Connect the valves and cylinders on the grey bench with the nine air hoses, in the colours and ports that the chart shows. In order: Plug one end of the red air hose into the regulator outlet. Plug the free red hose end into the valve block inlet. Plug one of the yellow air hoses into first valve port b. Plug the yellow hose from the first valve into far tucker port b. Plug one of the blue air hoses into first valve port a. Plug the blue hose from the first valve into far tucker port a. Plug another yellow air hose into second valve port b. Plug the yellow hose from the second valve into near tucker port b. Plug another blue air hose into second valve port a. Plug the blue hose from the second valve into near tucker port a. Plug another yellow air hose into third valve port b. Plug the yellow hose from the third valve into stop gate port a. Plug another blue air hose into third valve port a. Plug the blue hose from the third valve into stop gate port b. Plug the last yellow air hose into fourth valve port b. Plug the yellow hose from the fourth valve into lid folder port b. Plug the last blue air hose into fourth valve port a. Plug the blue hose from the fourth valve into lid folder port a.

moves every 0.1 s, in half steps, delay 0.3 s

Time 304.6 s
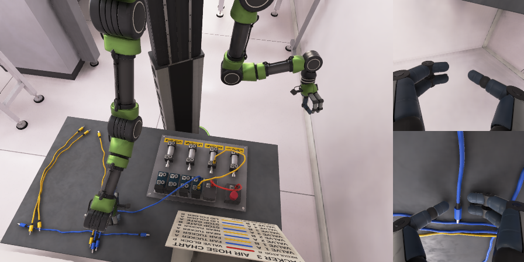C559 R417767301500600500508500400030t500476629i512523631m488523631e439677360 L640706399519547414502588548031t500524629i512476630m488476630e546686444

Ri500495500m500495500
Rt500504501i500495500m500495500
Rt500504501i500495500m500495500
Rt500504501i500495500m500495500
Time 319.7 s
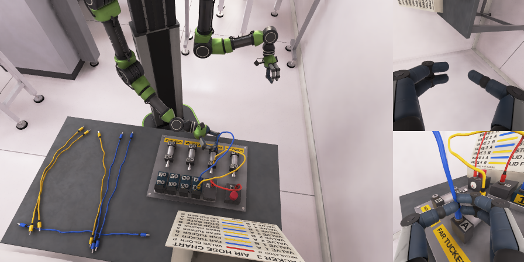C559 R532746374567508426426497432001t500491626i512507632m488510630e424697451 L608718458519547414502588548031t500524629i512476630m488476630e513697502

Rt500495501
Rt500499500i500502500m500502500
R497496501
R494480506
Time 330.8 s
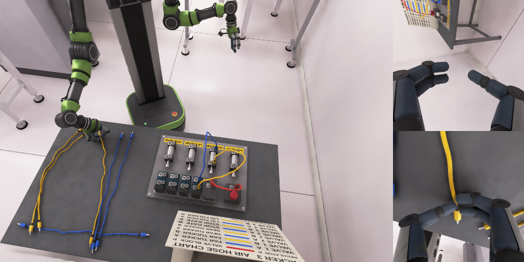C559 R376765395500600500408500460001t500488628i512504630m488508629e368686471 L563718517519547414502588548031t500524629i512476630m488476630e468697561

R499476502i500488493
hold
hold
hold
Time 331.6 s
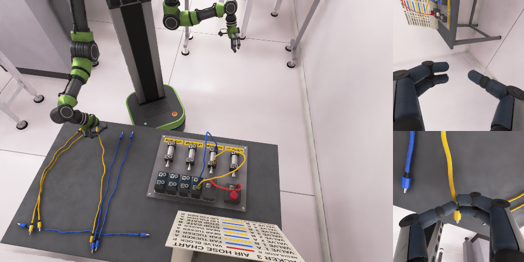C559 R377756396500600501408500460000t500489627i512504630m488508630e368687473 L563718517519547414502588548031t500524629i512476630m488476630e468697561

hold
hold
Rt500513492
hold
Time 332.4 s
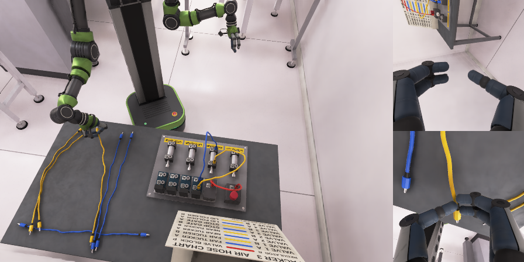C559 R377756396500600501408500460000t500489627i512504630m488508630e368687473 L563718517519547414502588548031t500524629i512476630m488476630e468697561

hold
R502476488494504498500
R503452476490508497500
R507426464487512496500
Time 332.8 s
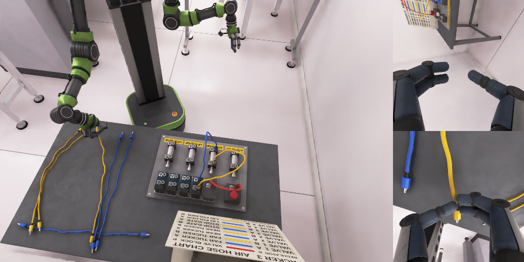C559 R377756396500600501408500460000t500490627i512505630m488508630e368687473 L563718517519547414502588548031t500524629i512476630m488476630e468697561

R506412462485514495500
R507402464483516495500
R505398470481516494500
R503396482481516494500
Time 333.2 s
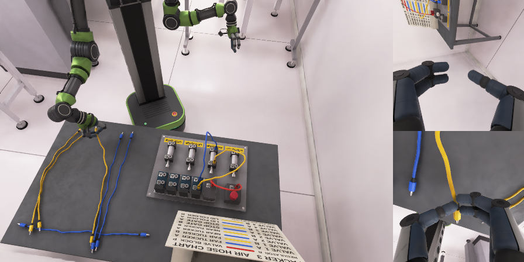C559 R377749392501600496407500464000t500490627i512505631m488508630e368687473 L563718517519547414502588548031t500524629i512476630m488476630e468697561

R500394492481516494500
R498394508481516494500
R495398522480516496500i500487492
R492410546482518497500
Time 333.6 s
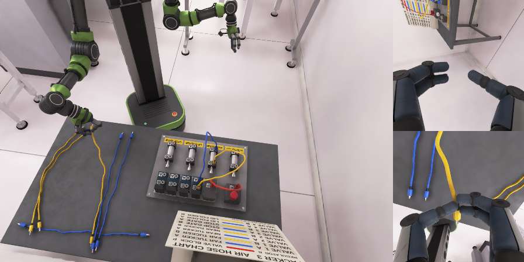C559 R378733386504599485404499473000t500491627i512505631m488508630e368688476 L563718517519547414502588548031t500524629i512476630m488476630e468697561

R487424567484520497500m500489493
R485442588488522498500
R484460598492520498500i500487491
R482474603494518498500
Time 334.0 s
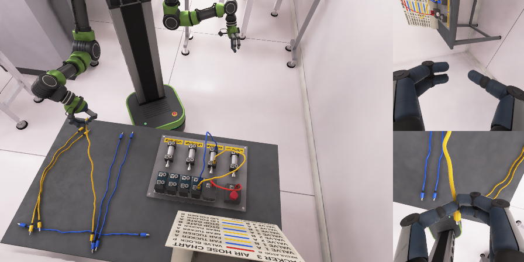C559 R377717390504597474402499482000t500491626i512504631m488508630e368691484 L563718517519547414502588548031t500524629i512476630m488476630e468697561

R479486607496516499500
R481492607496512501500
R481498607496510501500
R484500600496508501500
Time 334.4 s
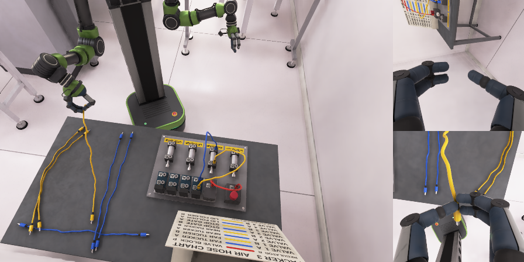C559 R375710405502595469400500493000t500491626i512505632m488508630e369696499 L563718517519547414502588548031t500524629i512476630m488476630e468697561

R483500587496508501500
R490500560
R494500534
Rt500512493
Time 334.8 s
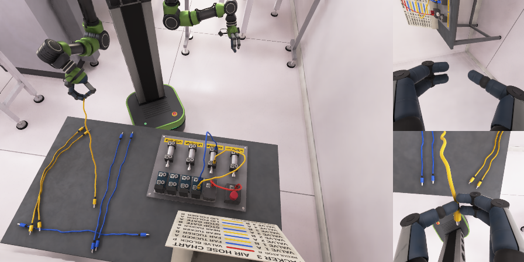C559 R372710421500594466400500499000t500491626i512505632m488508630e372697516 L563718517519547414502588548031t500524629i512476630m488476630e469697561

hold
hold
hold
R499498502
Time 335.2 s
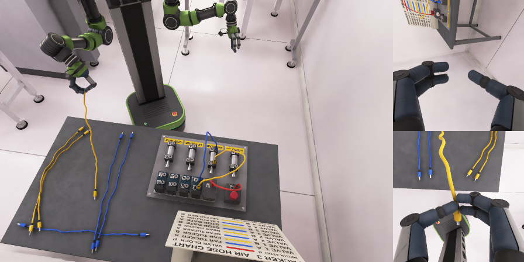C559 R371710427499594466400499501000t500491627i512504632m488508630e373697520 L563718517519547414502588548031t500524629i512476630m488476630e469697561

Rm500488493
R513496500494500500500
R539494495485502500500
R569492492475506499500
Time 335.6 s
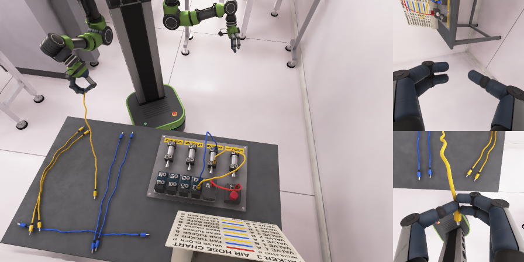C559 R371710427499594466400499501000t500491627i512504632m488508630e373697520 L563718517519547414502588548031t500524629i512476630m488476630e469697561

R593490489466508500500
R607490485462508501500
R613492479460506500500
R611496472460504500500
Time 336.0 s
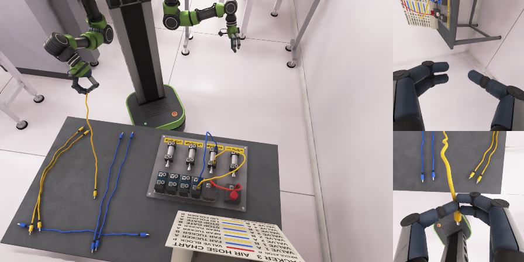C559 R377709425498591459400500503000t500491627i512504632m488508630e374697527 L563718517519547414502588548031t500524629i512476630m488476630e469697561

R611500466461502498500
R609504461462498501500
R608508456465498499500
R602510454466496500500
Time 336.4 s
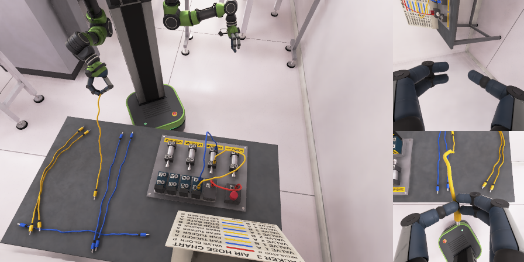C559 R395708421496580441400499507000t500491627i512504632m488508630e369696535 L563718517519547414502588548031t500524629i512476630m488476630e469697561

R591510457470496501500
R569508467477496501500
R539504481
R517500493
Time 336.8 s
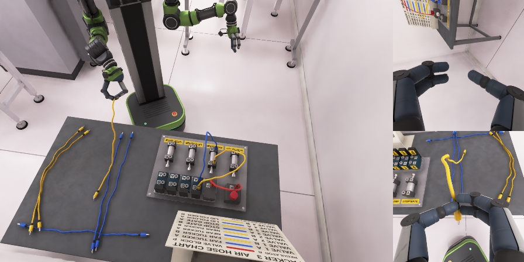C559 R412709414496568427400500506000t500491627i512505633m488509630e366696532 L563718517519547414502588548031t500524629i512476630m488476630e469697561

R504500499
hold
hold
R497500501498500499500
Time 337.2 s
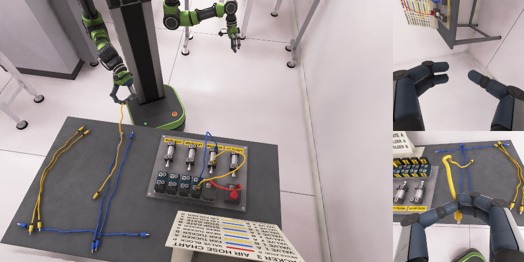C559 R419710410496562421400500505000t500491627i512504633m488509630e366696530 L563718517519547414502588548031t500524629i512476630m488476630e469697561

hold
hold
B501501500
R499498502 B506503500
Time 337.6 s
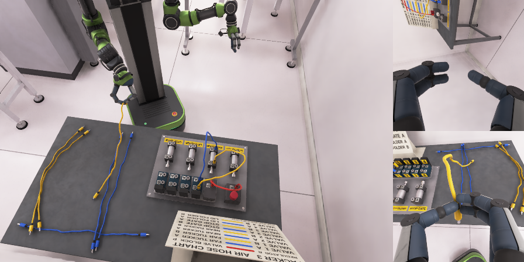C559 R420710410496561421400500504000t500491627i512504633m488509631e366696530 L563718517519547414502588548031t500524629i512476630m488476630e469697561

B515507500
B526511500
B536516500
B545520500
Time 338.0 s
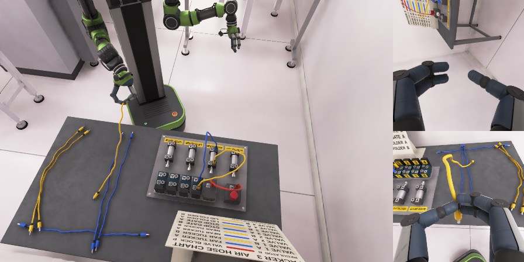C559 R420710410497561421400500505000t500491627i512504633m488509631e368696528 L564717517519547414502588548031t500524629i512476630m488476630e471697560

B552524500
B557526500
B561528500
B563529500
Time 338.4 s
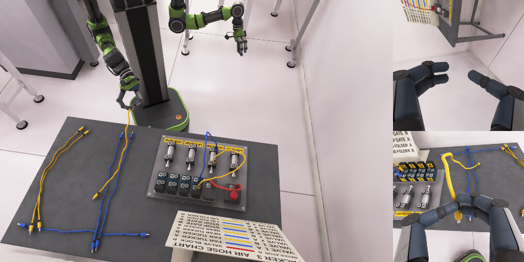C559 R433710398497561421400500504000t500491626i512505633m488509631e382696515 L576717505519547414502588548031t500524629i512476630m488476630e485697547

B563529500
B561528500
B558527500
B553524500
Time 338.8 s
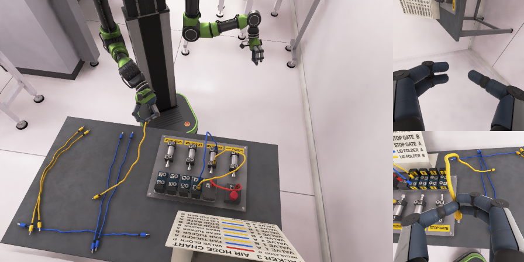C559 R454710380496561421400500505000t500491626i512505633m488509631e403696497 L597718487519547414502588548031t500524629i512476630m488476630e505697528

B546521500
B537517500
R492498504 B527513500
B517507500
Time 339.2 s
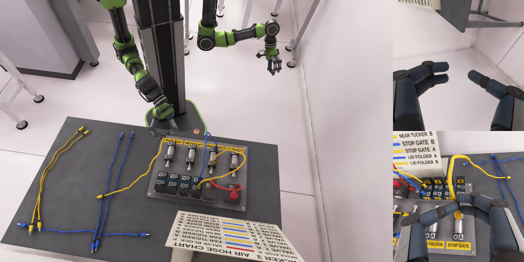C559 R473710362496561421400500505000t500491627i512505633m488509631e421696481 L617718469519547414502587548031t500524629i512476630m488476630e523697512

hold
hold
hold
hold
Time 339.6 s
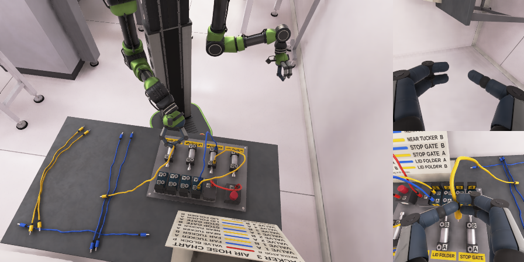C559 R482710355496561421400500505000t500491626i512505633m488509631e427696475 L625718462519547414502588548031t500524629i512476630m488476630e530697506

hold
hold
R500500500
hold
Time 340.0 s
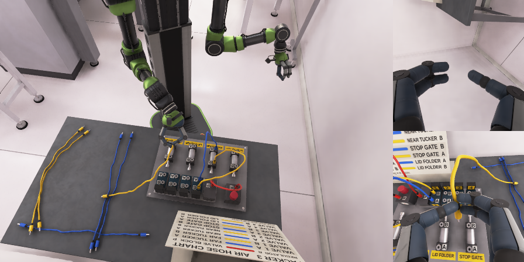C559 R480710356497561421400500505000t500491626i512505633m488509631e427696475 L624717463519547414502588548031t500524629i512476630m488476630e530697506

hold
R502506492496492501500
R513516473489480503500
R526530450478468504500
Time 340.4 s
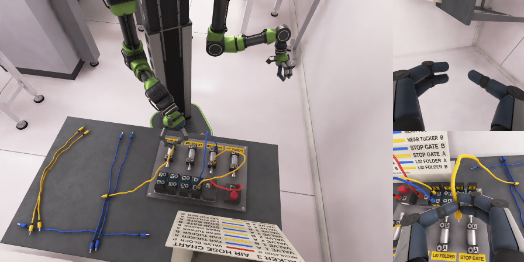C559 R481710355496561421400500505000t500491626i512505634m488509631e427696475 L625718462519547414502588548031t500524629i512476630m488476630e530697506

R536542432469456505500
R541542423461452505500
R540536420453452502500
R530518424447458496500
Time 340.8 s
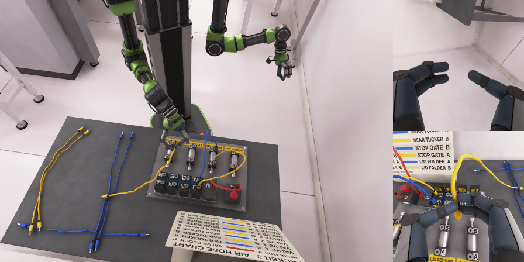C559 R484713350505556417400498493000t500491626i512505634m488509631e429697472 L624718462519547414502588548031t500524629i512476630m488476630e530697506

R518500428441466488500
R515504433445476483500
R520528437453484483500
R522548448466490487500
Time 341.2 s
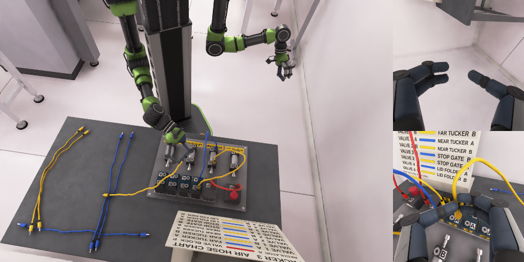C559 R491718337527534410405493469000t500491626i512505634m488509631e433697463 L624718462519547414502588548031t500524629i512476630m488476630e530697506

R519554460
R513552473490498497500
R508548480
R506536487
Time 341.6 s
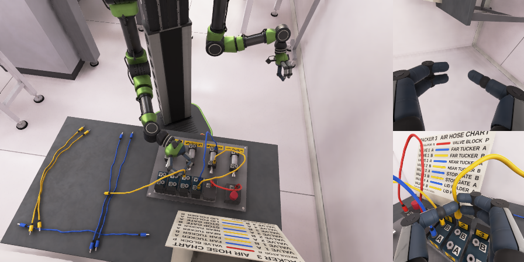C559 R494722327537508408408493462000t500491626i512505634m488509631e436697452 L624718462519547414502588548031t500524629i512476630m488476630e530697506

R504522493
hold
R500502500
hold
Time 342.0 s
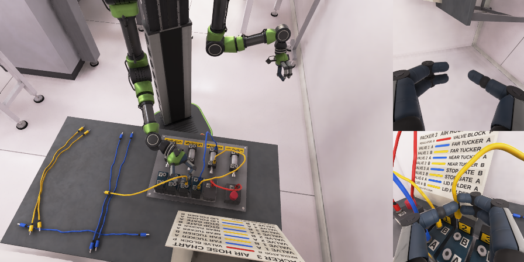C559 R496729324538505408408493462000t500491626i512506634m488509631e437696447 L624718462519547414502588548031t500524629i512476630m488476630e530697506

hold
hold
hold
R497498501
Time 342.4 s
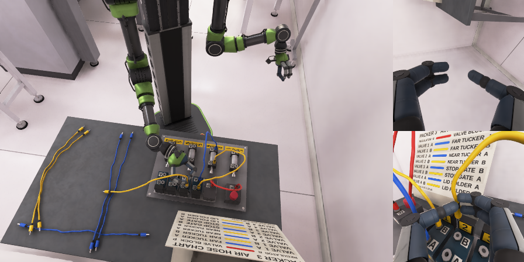C559 R496730323538506408408493462000t500491626i512506634m488509631e438696446 L624718462519547414502588548031t500524629i512476630m488476630e530697506

R495498503
hold
hold
hold
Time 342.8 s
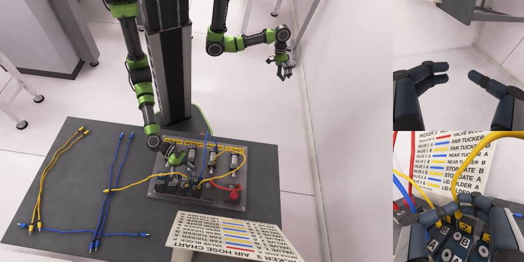C559 R496730323538506408408493462000t500491626i512506634m488509631e438696446 L624718462519547414502588548031t500524629i512476630m488476630e530697506

hold
hold
hold
hold
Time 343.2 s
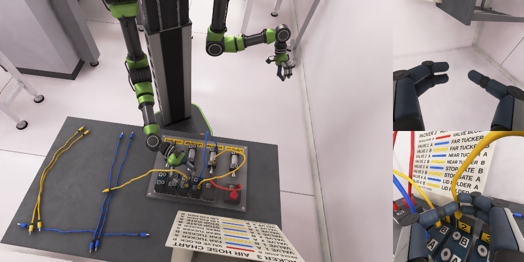C559 R496730323538506408408493462000t500491626i512506634m488509631e437696447 L624718462519547414502588548031t500524629i512476630m488476630e530697506

hold
hold
hold
R500512506506500502500
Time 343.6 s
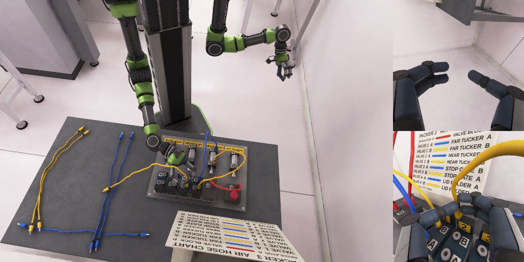C559 R496730323538506408408493462000t500491626i512506634m488509631e437696447 L624718462519547414502588548031t500524629i512476630m488476630e530697506

R500524513513500504500
R499534516518502503500
R499534516518502503500
R498530512514502502500i500484487m500486492
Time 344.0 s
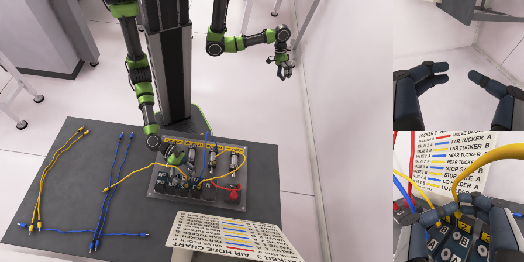C559 R496731324538507408408493462000t500491626i512506634m488510631e437696447 L624718462519547414502588548031t500524629i512476630m488476630e530697506

R498522508508500502500
R499516502
R501512498
R502508494
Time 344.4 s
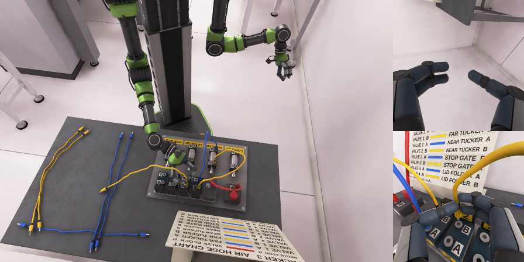C559 R496737326537516408408495462000t500492626i512507635m488510631e437696448 L624718462519547414502588548031t500524629i512476630m488476630e530697506

R501510496
R501510496
R499508497
R497510501
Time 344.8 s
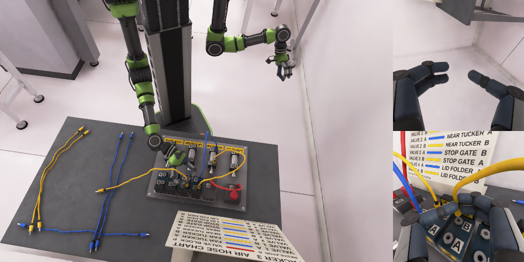C559 R496739325537517409408494462000t500491626i512506633m488509632e438696446 L624718462519547414502588548031t500524629i512476630m488476630e530697506

R497512503
R497514503
R497514503
R497514503
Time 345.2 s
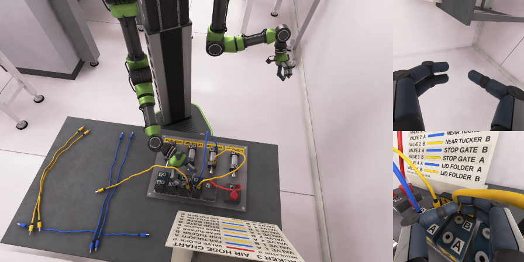C559 R496741325537517409408494462000t500491626i512505633m488509632e438696446 L624718462519547414502588548031t500524629i512476630m488476630e530697506

R499514504
R499514504
R498514506
R497514501
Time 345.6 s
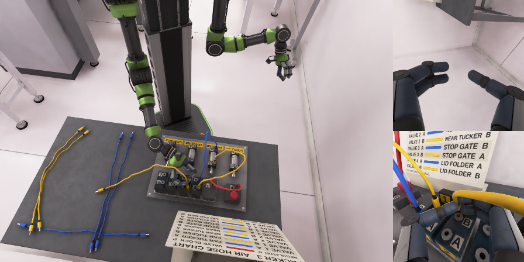C559 R496743325537517409408494462000t500491626i512505633m488509632e438696445 L624718462519547414502588548031t500524629i512476630m488476630e530697506

hold
R500510494
R501510490
hold
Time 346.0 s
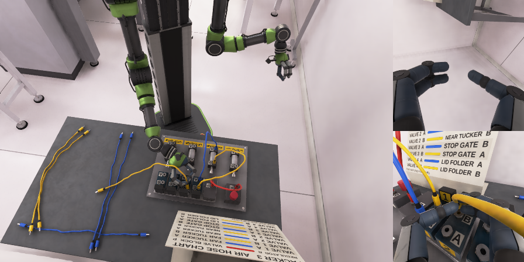C559 R496744326537516409408494461000t500491626i512505632m488510632e438696444 L624718463519547414502588548031t500524629i512476630m488476630e530697506

R501510490
R500510492
R499508496
hold
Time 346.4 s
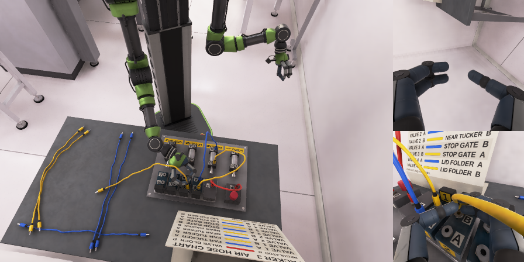C559 R496744326537516409408494461000t500491626i512505632m488510632e438696444 L624718463519547414502588548031t500524629i512476630m488476630e530697506

hold
hold
hold
R499494497
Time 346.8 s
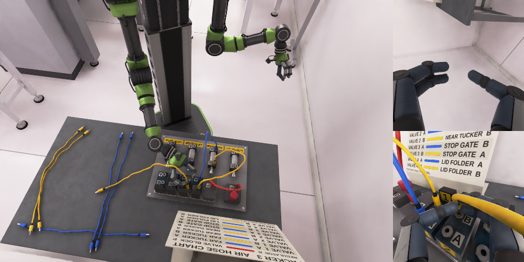C559 R496744326537516409408494461000t500491626i512505632m488510632e438696444 L624718463519547414502588548031t500524629i512476630m488476630e530697506

R499482497
R498470499
R499458504
R498454508
R498452508
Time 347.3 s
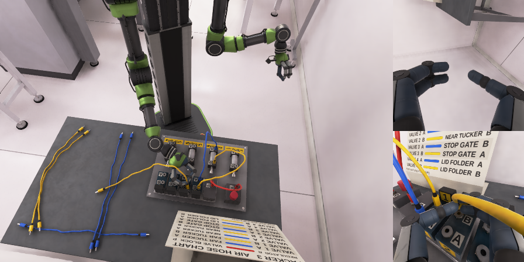C559 R496743326537517409408494461000t500491626i512505632m488509632e438696445 L624718462519547414502588548031t500524629i512476630m488476630e530697506

R498458508
R498460506
R498472506
hold
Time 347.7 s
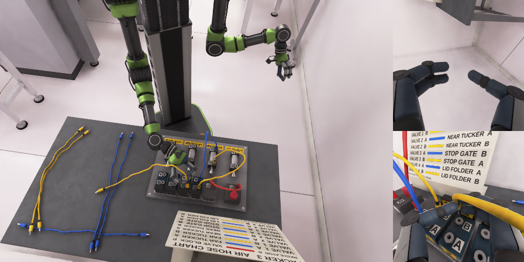C559 R496736326537517409408494462000t500491626i512505632m488509632e437697449 L624718462519547414502588548031t500524629i512476630m488476630e530697506

R499494504498500499500
hold
hold
hold
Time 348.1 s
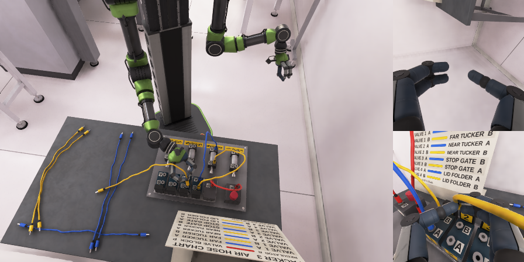C559 R496732327537517409408494462000t500491626i512505632m488509632e437697451 L624718462519547414502588548031t500524629i512476630m488476630e530697506

R481498521509500497500
R461496544521500494500
R434490578535500490500
R418482600545502489500
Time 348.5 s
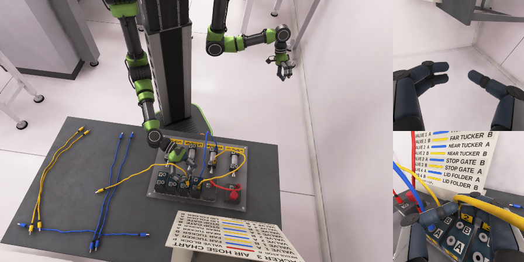C559 R496732327537516409408494462000t500491626i512505632m488509632e436697451 L624718462519547414502588548031t500524629i512476630m488476630e530697506

R411472617549504490500
R414464622553508491500
R417460625554510496500
R419460626555514498500
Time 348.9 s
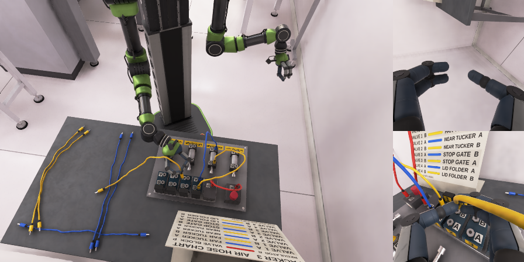C559 R486731339538532413408506462000t500491626i512505632m488509632e433697466 L624718462519547414502588548031t500524629i512476630m488476630e530697506

R421466624558516501500
R423480620561520505500
R424506602565524508500
R427532586565526512500
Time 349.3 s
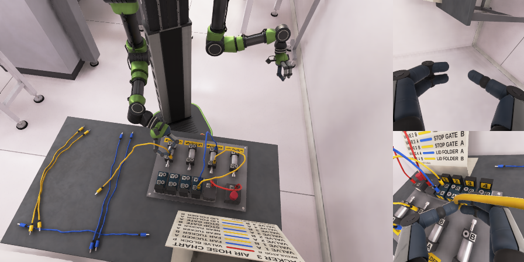C559 R473725359535555424406519471000t500491626i512505632m488509632e433695484 L624718462519547414502588548031t500524629i512476630m488476630e530697506

R429554572567528515500t500510494i500486491m500494496
R429566566566530516500t500508496i500488492m500498499
R429572566564532516500t500507497i500488493m500499500
R429574568564532516500m500498499
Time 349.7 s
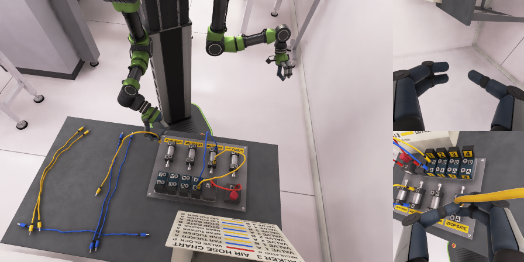C559 R461727376523580444403522490000t500493626i512505632m488500627e435693491 L624718462519547414502588548031t500524629i512476630m488476630e530697506

R432580571562534515500m500498499
R436586570558536514500t500505498i500489494m500499500
R451586558547532510500t500502500i500491495m500501501
R466582542533526508500t500500501i500493496m500503501
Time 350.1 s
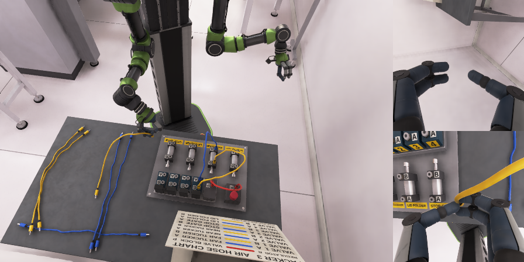C559 R449739387509596474402513513000t500493626i512505633m488501628e437693489 L624718462519547414502588548031t500524629i512476630m488476630e530697506

R482570524518516503500t500501501
R492560512
R496540505502502501500
hold
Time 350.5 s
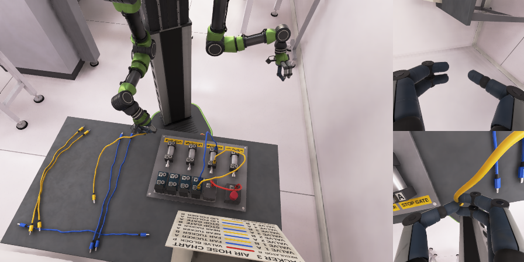C559 R441753396501600498405502532000t500493627i512505633m488503629e438694488 L624718462519547414502588548031t500524629i512476630m488476630e530697506

hold
R500500500
hold
hold
